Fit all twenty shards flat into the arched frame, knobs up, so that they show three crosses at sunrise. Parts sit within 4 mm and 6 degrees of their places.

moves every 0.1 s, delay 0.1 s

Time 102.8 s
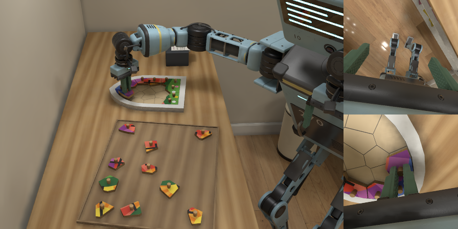C536 R453717580500600500430500429011e527665599 L600658434500600500434500575110e641639380

R500505500
R500505500
R500506500
R499505500
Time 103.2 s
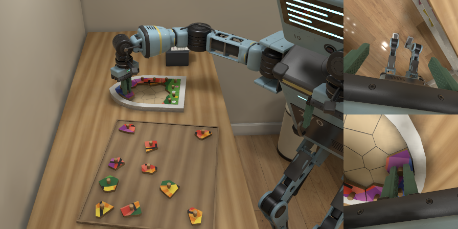C536 R453719580500600500430500428011e527665600 L600658434500600500434500575110e641639380

R498504500
R498503500
R499502500
hold
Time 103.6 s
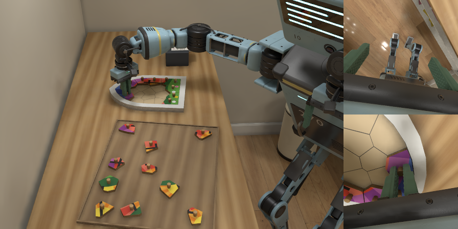C536 R452721580500600500430500428011e527666599 L600658434500600500434500575110e641639380

hold
R500501500501500500516
hold
R500500499500500500500
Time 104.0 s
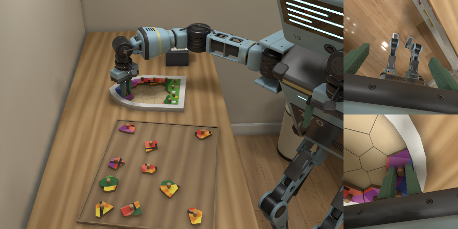C536 R452721580500600500430500428027e526666599 L600658434500600500434500575110e641639380

hold
R500498500
R500491500
R501484499
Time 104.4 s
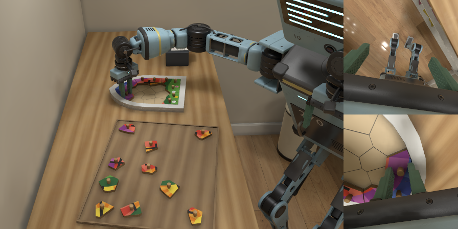C536 R452719580500600500430500428027e526666599 L600658434500600500434500575110e641639380

R503484493
R505489484
R509494472
R513498462
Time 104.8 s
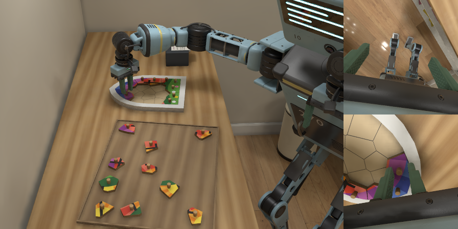C536 R455714573500600500430500428027e526665599 L600658434500600500434500575110e641639380

R516499455
R517500452
R518500451
R518500451
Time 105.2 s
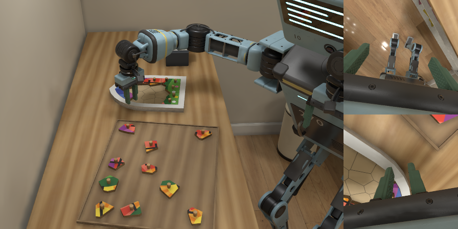C536 R462714553500600501430500429027e524665596 L600658434500600500434500575110e641639380

R518500451
R517500451500501500500e488498482
R517500451e488496480
R517500451
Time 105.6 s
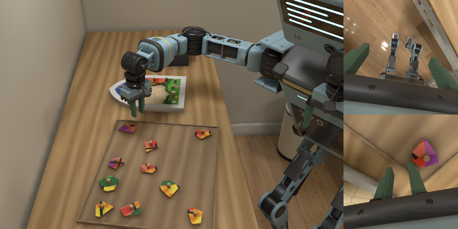C536 R469714531499600501429500429027e519665588 L600658434500600500434500575110e641639380

R518501451
R518500451
R517500451
R517500450
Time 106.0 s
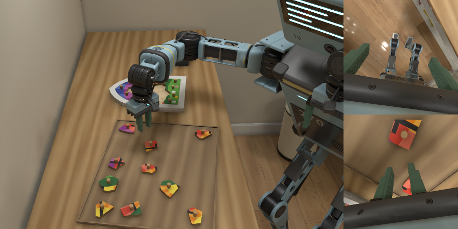C536 R476714512500600501429500429027e515665579 L600658434500600500434500575110e641639380

R518500451e490497467
R518500451
R517499451
R517499451499501500500
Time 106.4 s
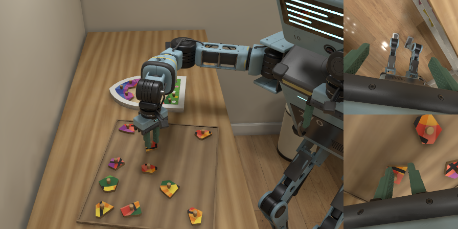C536 R483714490500600501430500429027e510664564 L600658434500600500434500575110e641639380

R518500451
R518501451
R517501453
R516501456
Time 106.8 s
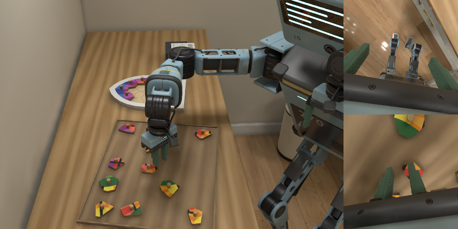C536 R491714466500600500429500430027e509665541 L600658434500600500434500575110e641639380

R514503462
R511506470e505499472
R506507481
R503506489
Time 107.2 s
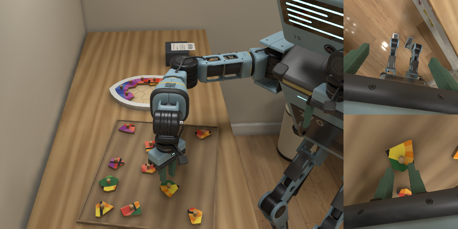C536 R496716453500600500429500430027e511664528 L600658434500600500434500575110e641639380

R502505495
hold
hold
hold
R500504501
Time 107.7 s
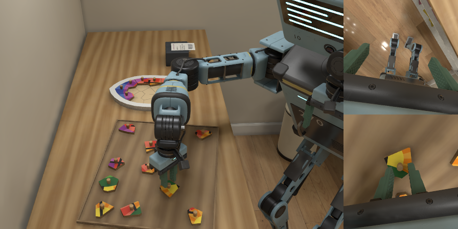C536 R497718452500600500429500430027e511665527 L600658434500600500434500575110e641639380

R500508502
R500510502
R500509500
R500507500
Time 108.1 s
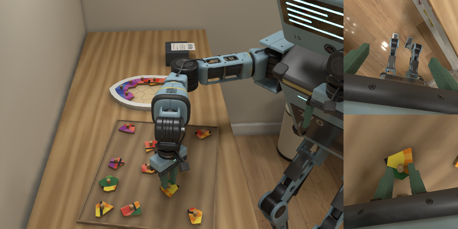C536 R497721452500600500429500430027e511667528 L600658434500600500434500575110e641639380

R500504500
R500502500
hold
R500500500500500500480
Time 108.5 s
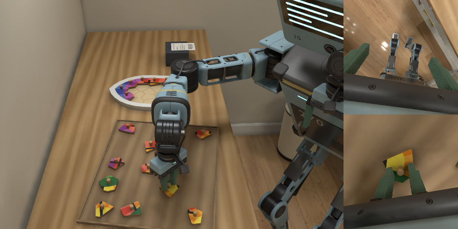C536 R497722452500600500429500430027e511667528 L600658434500600500434500575110e641639380

hold
hold
hold
hold
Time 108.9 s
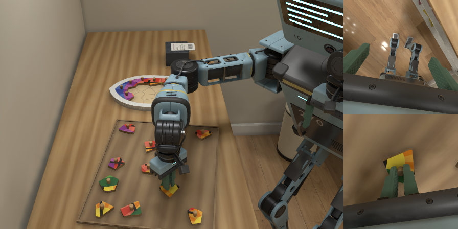C536 R497723452500600500429500430011e511668528 L600658434500600500434500575110e641639380

R500500500500500500496
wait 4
R500490500
R500480501500501500500
R500476505500506500500
R499478513500511500500
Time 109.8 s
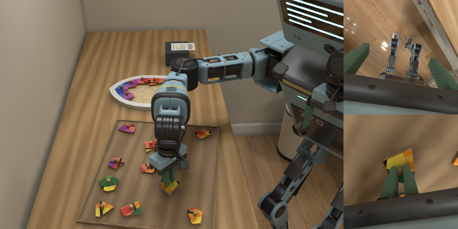C536 R497716453499600500426500433011e510665528 L600658434500600500434500575110e641639380

R498484525500515499500
R497491537500518499500
R495496546500519500500
R495499551500519500500
